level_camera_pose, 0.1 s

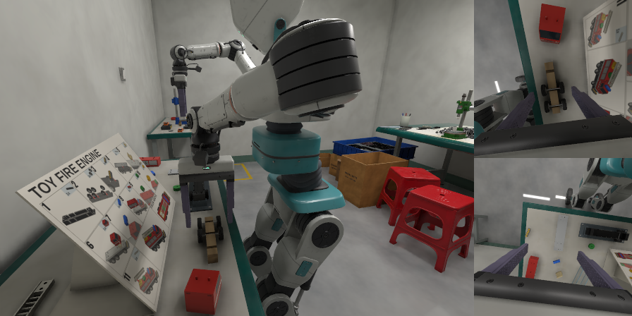R -256 107 1067, 0 100 0, 17 0 -98, 128. L -77 326 499, 0 100 0, -98 0 -17, 96. Base. Camera 395, 0 30 95, 100 1 0
R436527517500600500517500402128 L481582375500600500402500483096 B500500500

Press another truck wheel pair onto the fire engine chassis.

L481585375
